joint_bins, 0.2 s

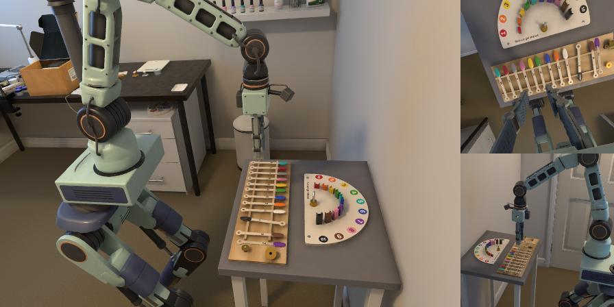R joints 7 14 15 113 -5 54 10, 443 42 151, -1 -1 -100, 0 -100 1, 40. Torso joints 294. Base. Camera 549 -745 648, -20 82 -54, 98 17 -10

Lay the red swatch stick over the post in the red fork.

113 141 132 126 123 118 150 26 128 128 128 128
